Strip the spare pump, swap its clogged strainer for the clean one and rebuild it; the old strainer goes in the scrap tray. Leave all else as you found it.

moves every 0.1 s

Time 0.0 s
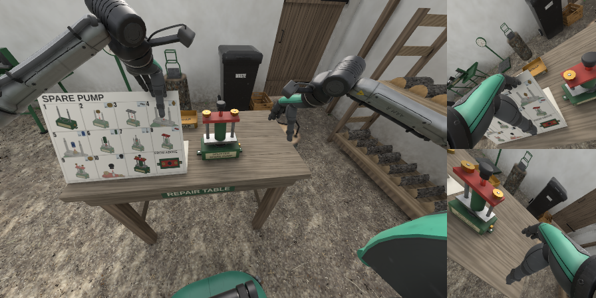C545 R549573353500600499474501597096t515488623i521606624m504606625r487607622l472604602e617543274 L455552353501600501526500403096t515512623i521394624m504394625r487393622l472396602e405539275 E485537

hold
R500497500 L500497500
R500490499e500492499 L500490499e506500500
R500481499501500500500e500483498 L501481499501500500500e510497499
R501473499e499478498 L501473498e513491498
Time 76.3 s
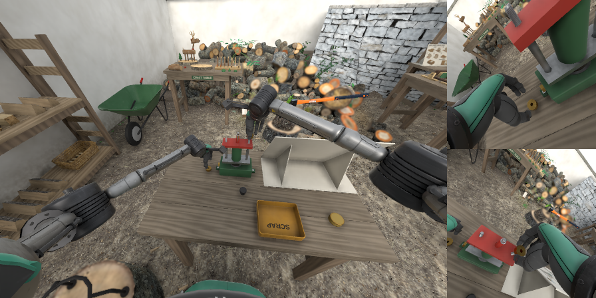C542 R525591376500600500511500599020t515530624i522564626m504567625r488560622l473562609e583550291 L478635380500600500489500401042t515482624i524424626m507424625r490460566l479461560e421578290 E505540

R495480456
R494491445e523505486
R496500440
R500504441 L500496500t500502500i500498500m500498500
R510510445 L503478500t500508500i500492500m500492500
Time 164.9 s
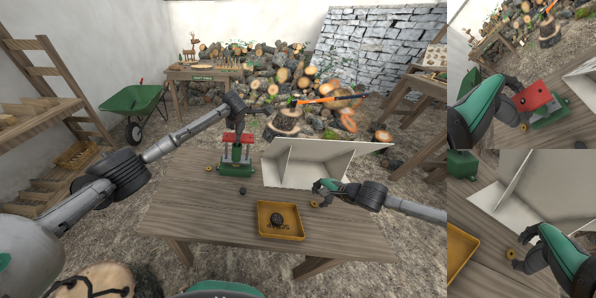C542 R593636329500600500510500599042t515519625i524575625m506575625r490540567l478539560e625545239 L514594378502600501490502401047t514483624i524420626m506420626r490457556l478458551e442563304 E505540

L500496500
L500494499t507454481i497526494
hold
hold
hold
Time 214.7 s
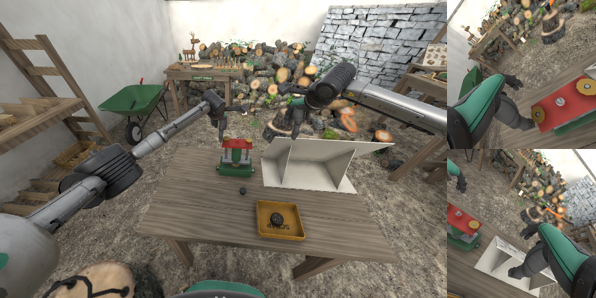C542 R559576364500600500510500599080t515500625i523594625m506594625r490540566l478539560e610537273 L496599392499600500489500401080t515501624i524406625m506406625r490460566l478461560e438561304 E505540

hold
L504499510
L510498519
L520498515
L526499503
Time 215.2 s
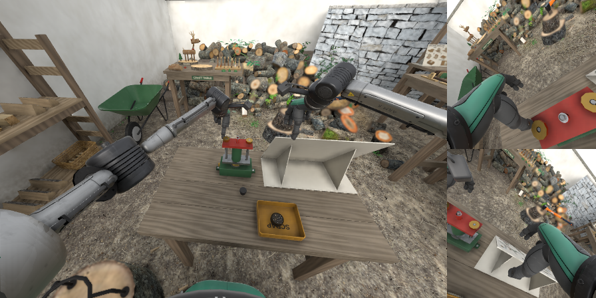C542 R559576364500600500510500599080t515500625i523594625m506594625r490540566l478539560e610537273 L501599397499600499489499401078t509499624i524406625m506406625r490460566l478461560e445558306 E505540

L524500487e506500500
L515499475t510504501
L498501472t511511500
L482502477t507519499
L472502494t499521498
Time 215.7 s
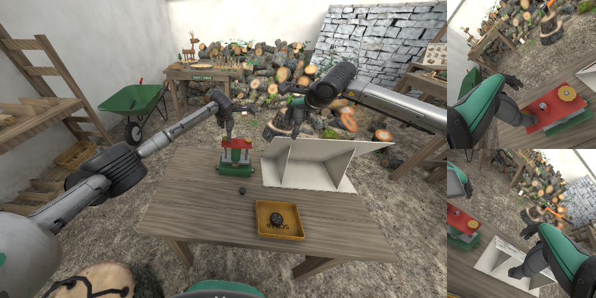C542 R559575364500600500510500599080t515500625i523594625m506594625r490540566l478539560e609537273 L502598388499600500489500401079t523500625i524406625m506406625r490460566l478461560e440561305 E505540

L472501510t494514498
L487501523t494506498
L504501525t495498500
L521500515t497493501
L528499501t500491502
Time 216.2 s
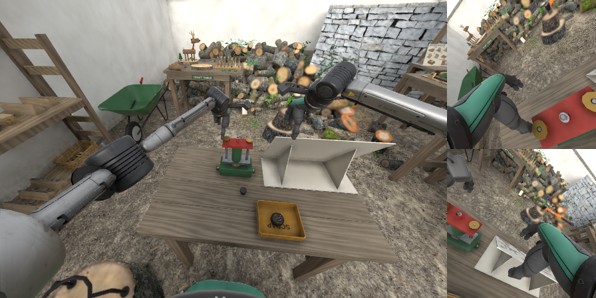C542 R559575364500600500510500599080t515500625i523594625m506594625r490540566l478539560e610537272 L501599397499600499489499401083t507504623i524406625m506406625r490460566l478461560e445557306 E505540

L525499486t505492501
L516499476t513497501
L501501473t518505501
L488502476t519517501
L480503489t519528501
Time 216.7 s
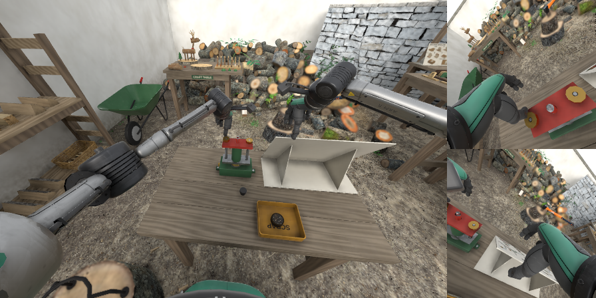C542 R559576364500600499510501599080t515500625i523594625m506594625r490540566l478539560e610537272 L501597390499600501488501401051t512472623i524406625m506406625r490460566l478461560e440560304 E505540

L480504500t516539500
L488505502t515541497
Lt512531494
Lt504513496
Lt491492502
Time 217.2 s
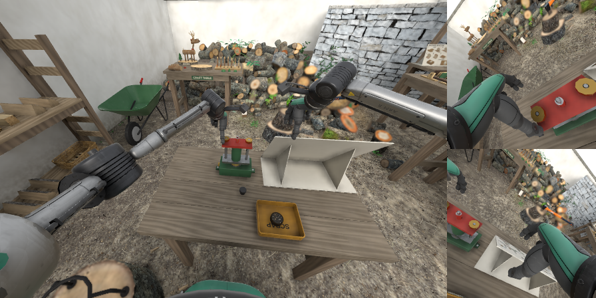C542 R559575364500600500510500599080t515500625i523594625m506594625r490540566l478539560e610537273 L496598392499600500489500401096t528517620i524406625m506406625r490460566l478461560e437561304 E505540

Lt488485504
Lt490485503
L500499501
L505498510
L511498518
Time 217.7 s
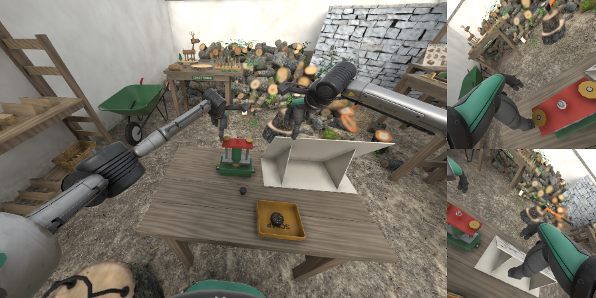C542 R559575364500600500510500599080t515500625i523594625m506594625r490540566l478539560e610537273 L498598394500600500489500401080t515501624i524406625m506406625r490460566l478461560e439561305 E505540

L520499514
L526499503e523490503
L523499487e507499500
L515499476t510504501e490508497
L498501472t511511500
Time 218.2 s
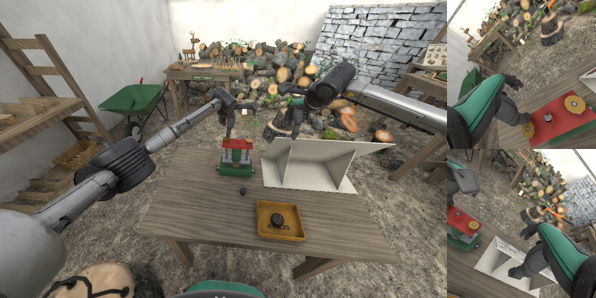C542 R559576364500600499510501599080t515500625i523594625m506594625r490540566l478539560e610537272 L506598392500600501488501401061t514482625i524406625m506406625r490460566l478461560e446558305 E505540

L483503476t509520500
L472504491t501527498
L472502510t493520497
L486501523t493509498
L504501525t495500500
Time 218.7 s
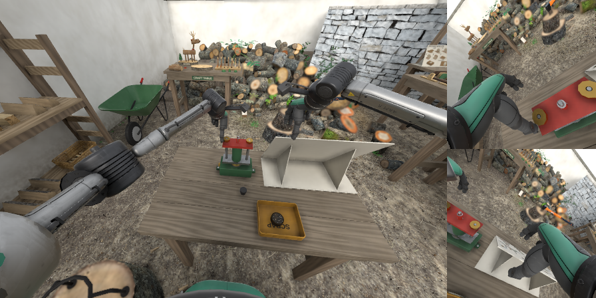C542 R559575364500600500510500599080t515500625i523594625m506594625r490540566l478539560e611537273 L498599394500600500489500401090t517511623i524406625m506406625r490460566l478461560e440560305 E505540

L520500515t497493501
L528499502t499489502
L525499486t504489502
L516499476t513493502
L501501473t520500502
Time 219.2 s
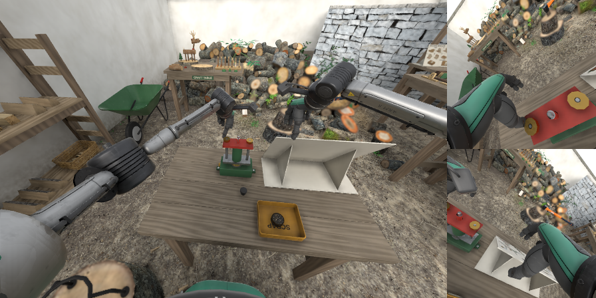C542 R559576364500600500510500599080t515500625i523594625m506594625r490540566l478539560e611537273 L504598393499600500488500401064t499485623i524406625m506406625r490460566l478461560e446558305 E505540

L490502477t525510502
L484503490t526520501
L483503501t525526500
L490501506t522520498
Lt514512498
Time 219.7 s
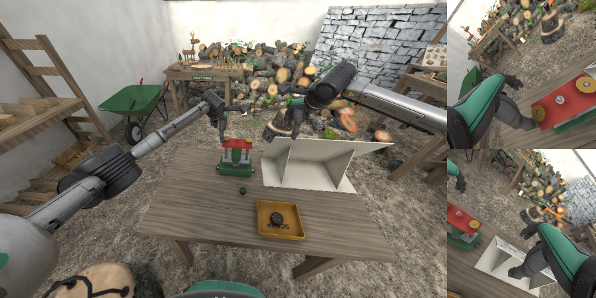C542 R559575364500600500510500599080t515500625i523594625m506594625r490540566l478539560e610537273 L496599392499600500488500401085t525506623i524406625m506406625r490460566l478461560e437561305 E505540

Lt507506498
Lt504501499
Lt498497501
L503499505t499495501
L508498516t497493502
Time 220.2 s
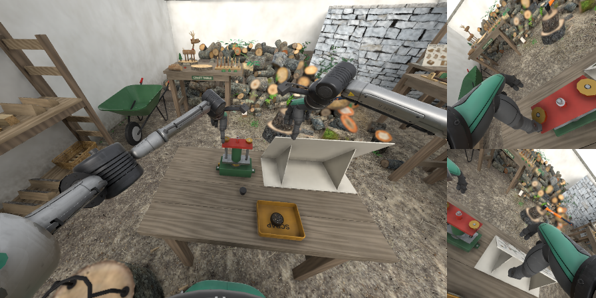C542 R559575364500600500510500599080t515500625i523594625m506594625r490540566l478539560e610537273 L497599393499600500488500401090t525511623i524406625m506406625r490460566l478461560e438561305 E505540

L516498519t496491502
L526499512t497488502
L529500497t502488502e517494502
L524500481t508491501
L510501473t516496501
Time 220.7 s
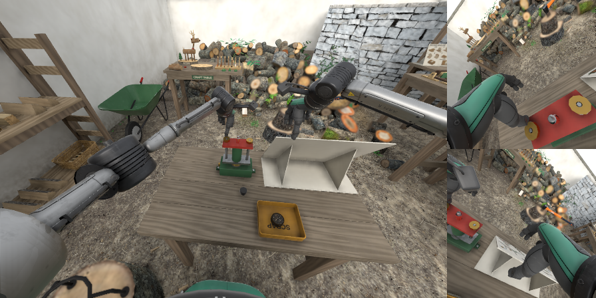C542 R559576364500600499510501599080t515500625i523594625m506594625r490540566l478539560e610537272 L506598393500600500487500401064t510485624i524406625m506406625r490460566l478461560e446557305 E505540

L492502473t516509500
L477502485t508518500
L470502502t499519499
L477502517t495515499
L490502527t491507500
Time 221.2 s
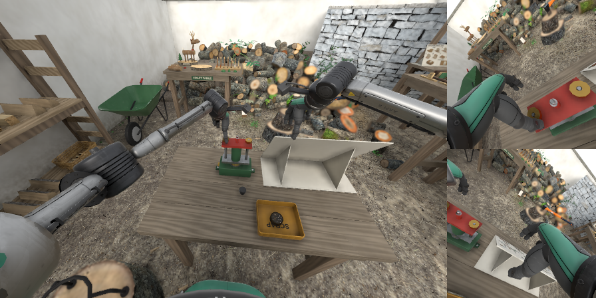C542 R559575364500600500510500599080t515500625i523594625m506594625r490540566l478539560e610537274 L499598392500600500489500401091t534512622i524406625m506406625r490460566l478461560e438561305 E505540

L507500525
L517500516t481489503
L519503503t481481505
L515507486t485482502
L501507479t492481501
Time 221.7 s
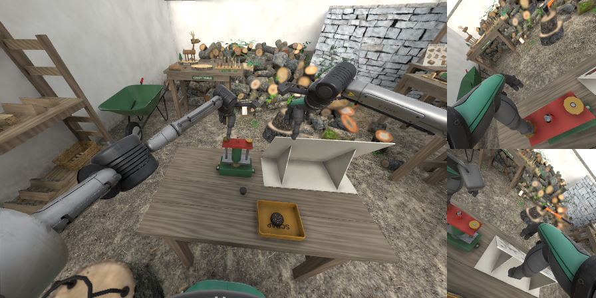C542 R559575364500600500510500599080t515500625i523594625m506594625r490540566l478539560e610537273 L506596393500600499489499401084t509505623i524406625m506406625r490460566l478461560e447557306 E505540

L486509478t498483501
L475510489t501490500e469512494
L470512504t499498500e477505497
L474512512t494504500
L482512510t491504501
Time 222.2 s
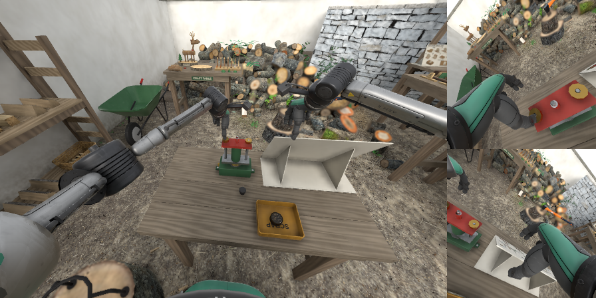C542 R559575364500600500510500599080t515500625i523594625m506594625r490540566l478539560e610537274 L499596392501600499489499401075t523496624i524406625m506406625r490460566l478461560e438559306 E505540

Lt487502501
Lt483501500
Lt481501499
L493510501t483500499
L497497501t496501500
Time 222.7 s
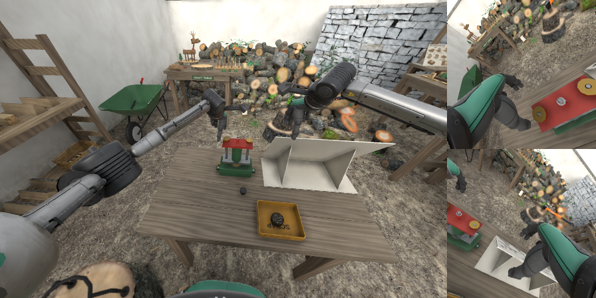C542 R559575364500600500510500599080t515500625i523594625m506594625r490540566l478539560e610537273 L497599392500600499489499401078t505499624i524406625m506406625r490460566l478461560e438560304 E505540

L502483498t507502501
L509482487t509501501
L516489477t507501500
L512506481
L505518493
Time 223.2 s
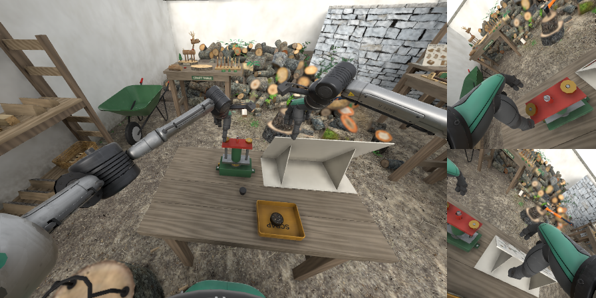C542 R559575364500600500510500599080t515500625i523594625m506594625r490540566l478539560e610537273 L501595386499600500489500401080t514501624i524406625m506406625r490460566l478461560e436561305 E505540

L500518506
L500508513
L496500514
L492499512
L491499513
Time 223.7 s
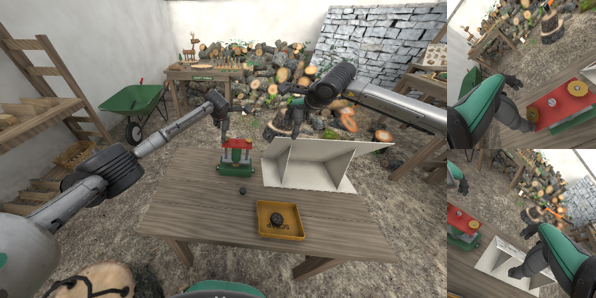C542 R559575364500600500510500599080t515500625i523594625m506594625r490540566l478539560e610537273 L499599391499600500489500401085t514505624i524406625m506406625r490460566l478461560e438561305 E505540

L494500515t500494501
L498501511
Lt502495501
Lt503496501
hold
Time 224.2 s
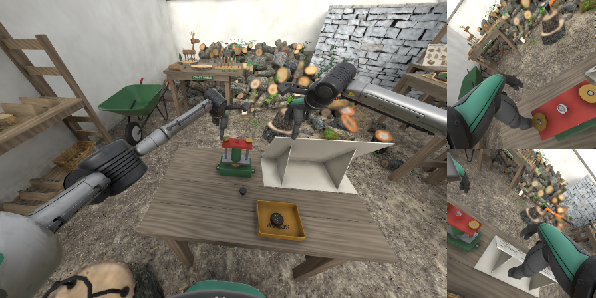C542 R559576364500600500510500599080t515500625i523594625m506594625r490540566l478539560e610537273 L498599394499600500489500401078t514499625i524406625m506406625r490460566l478461560e440559305 E505540

L500499499
Lt503500500
Lt503501500
L501499500
L502499500t503502500
hold
Lt503502500
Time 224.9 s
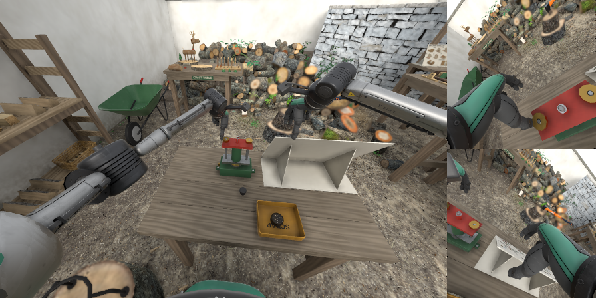C542 R559576364500600500510500599080t515500625i523594625m506594625r490540566l478539560e610537273 L498599394499600500489500401079t514499625i524406625m506406625r490460566l478461560e441559305 E505540

hold
hold
L506499503t504502499
L511499507
L516499505
L518500500
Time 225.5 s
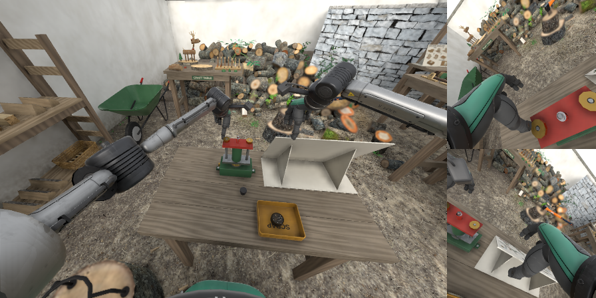C542 R559575364500600500510500599080t515500625i523594625m506594625r490540566l478539560e610537273 L501599396499600500488500401081t508502623i524406625m506406625r490460566l478461560e445558306 E505540

L515499498t510500501
Lt515500501
Lt519500502
Lt521499502
Lt524499502
L509499497t526498501
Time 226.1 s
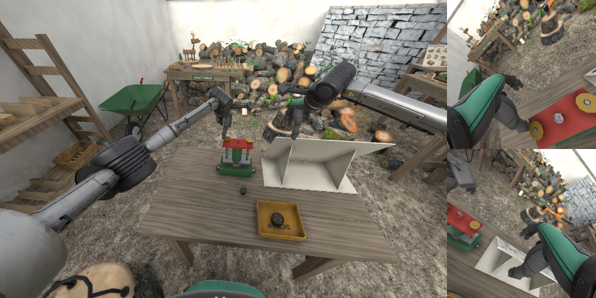C542 R559575364500600500510500599080t515500625i523594625m506594625r490540566l478539560e611537273 L503599396499600500487500401081t505502623i524406625m506406625r490460566l478461560e447557306 E505540

L510500496t527498501
L512500495t529498501
L513500494t530498500
Lt530498500
L513500495t531499500
Lt532499500
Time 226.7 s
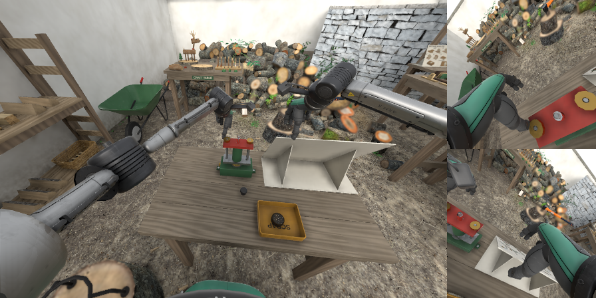C542 R559575364501600500510500599080t515500625i523594625m506594625r490540566l478539560e611537273 L503598396499600500487500401078t506499623i524406625m506406625r490460566l478461560e447558306 E505540

hold
Lt533500499
R506500499 L513500497
R518500498 L511498503t534500499
R531500496 L510494509
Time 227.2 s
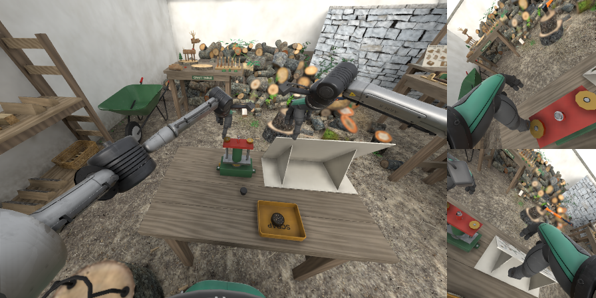C542 R561575364501600500510500599080t515500625i523594625m506594625r490540566l478539560e612537272 L502599396498600499486499401080t508501623i524406625m506406625r490460566l478461560e448557306 E505540

R539501495 L511480510
R536500496 L512467503t516495501i500503500m500503500
R524500497 L501468483t486492501i500508500m500508500e483496502
R509499499 L494477462t480488501i500512500m500512500e463509498
R499499500 L489484449t486490500i500512500m500512500
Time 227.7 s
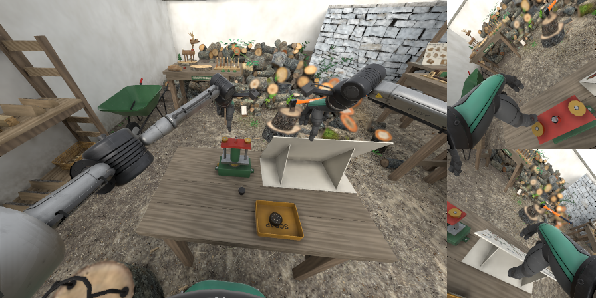C542 R573576363500600500510500599080t515500625i523594625m506594625r490540566l478539560e614537265 L503587392499600501488500401064t521492625i524413625m506413625r490460566l478461560e442555307 E505540

R499498500 L490483447t494500500i500501500m500503500
L494484447t498485499i499508500m500508499r500500499l501500499
R503500499 L498487446t499500500i500502500m500502500r500501500l501500500
L500496446t499497500i500505500m500504500r500500501
L502507448t501486497i500508499m500508499r500500499l500500499e483513491
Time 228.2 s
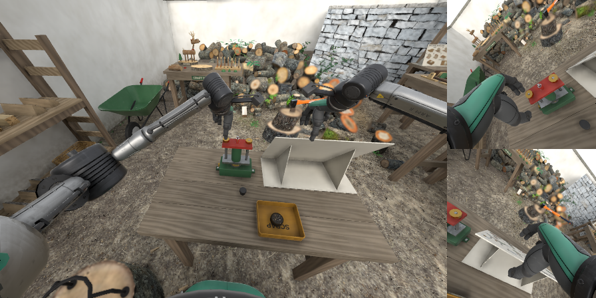C542 R574576363500600500510500599080t515500625i523594625m506594625r490540566l478539560e615537265 L501580369500600501489501401046t515483625i523422626m506422625r490460566l479461559e428561303 E505540

L506523456t500499500i500501500m500501500r500499500l500500501e490515491
L511536465
L516546476t499508501r500500501l500500501
L519550485
L519552490
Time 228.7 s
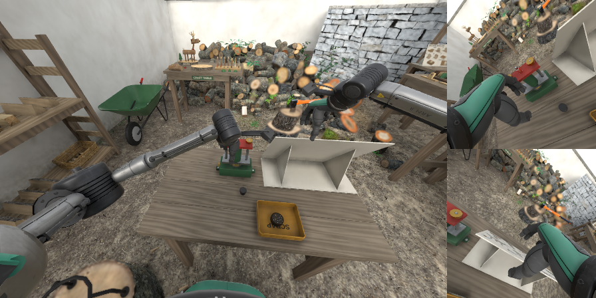C542 R574576362500600500510500599080t515500625i523594625m506594625r490540566l478539560e616537265 L507598351499600500489500401045t515483624i523423626m506423625r490460566l479461560e427571298 E505540

L519551491
L518551491e512516492
L517549492
L515543493
L512535494
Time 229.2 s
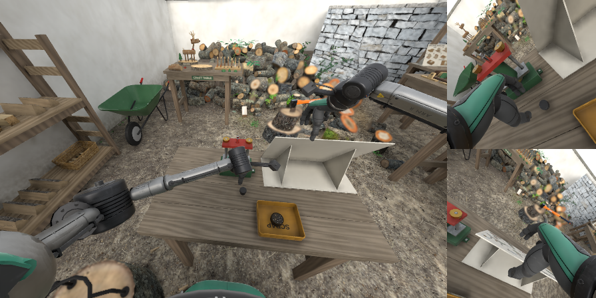C542 R574576362500600500510500599080t515500625i523594625m506594625r490540566l478539560e616537265 L515621347499600500489499401046t515483624i523423626m506423625r490460566l479461560e433579293 E505540

L509525496
L506518497
L504510498
L502506498
hold
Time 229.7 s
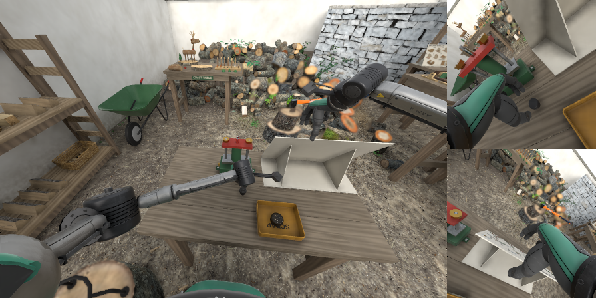C542 R574576362500600500510500599080t515500625i523594625m506594625r490540566l478539560e616537265 L519631345499600500489500401046t515483624i523423626m506423625r490460566l479461560e436582291 E505540

L500501500
hold
L500500500
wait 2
L502514500
L503528500
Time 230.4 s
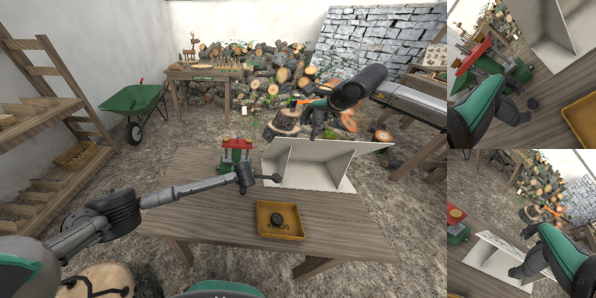C542 R574576362500600500510500599080t515500625i523594625m506594625r490540566l478539560e616537265 L520635345499600500489500401046t515483624i523423626m506423625r490460566l479461560e436583291 E505540

L502531499500499499500e505506495
L501522499
L500511500
hold
hold
Lt500496500i500503500m500502500
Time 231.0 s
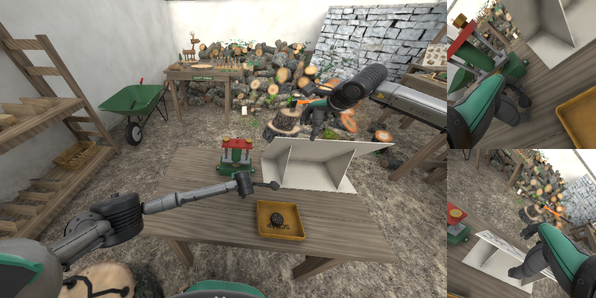C542 R574576362500600500510500599080t515500625i523594625m506594625r490540566l478539560e616537265 L520643345500600500490500401046t515483624i523423626m506423625r490460566l479461560e438585289 E505540

Lt500490500i500509500m500508500
Lt500487500i500512500m500512500
Lt500489500i500512500m500512500
Lt500498500i500502500m500501500r500500499
Lt501493498i500503499m500502499r500500498l500500498
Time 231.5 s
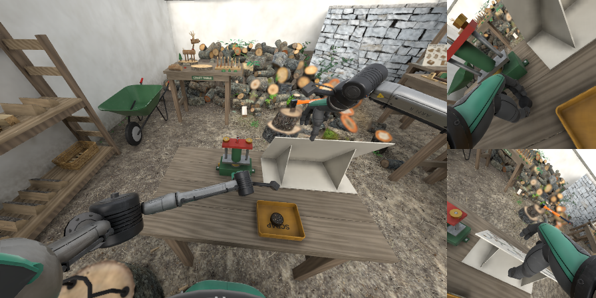C542 R574576362500600500510500599080t515500625i523594625m506594625r490540566l478539560e616537265 L520643345500600500490500401026t515474625i524433626m506432625r490460566l479461560e438585289 E505540

Lt502485496i499505498m500504498r500500497l501500497
Lt502483495i499508498m500507498r500500497
Lt501484495i499510497m500509497r500500497l501499497
Lr500500497
Lr500500497l500500498
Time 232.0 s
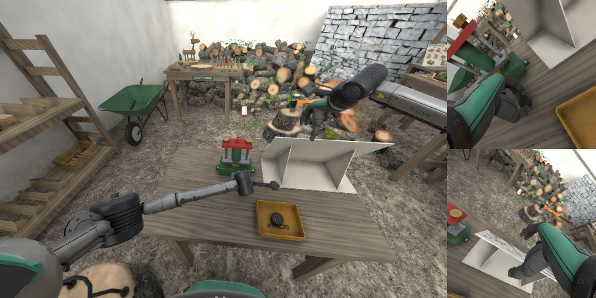C542 R574576362500600500510500599080t515500625i523594625m506594625r490540566l478539560e616537265 L520643345500600500490500401022t515471624i524434625m507433625r490460562l479460556e438585289 E505540

Lr500500497l500500498
hold
Li498509498m499508497r500499497l500499498
R508500499 L500493500
R521500498 L500482500
R532499496 L500466502r500499498l500499498
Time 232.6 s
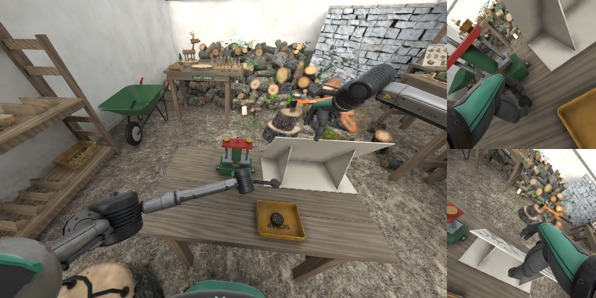C542 R579576362500600500510500599080t515500625i523594625m506594625r490540566l478539560e617537263 L520639345500600500490500401022t515471624i524434626m506433625r490459558l479459553e438584289 E505540

R534499496 L499453504
R527500496 L499445507e496483514
R516500498 L498443511r499499499e498480516
R507500500 L497444514e501479516
L496444515e503479515
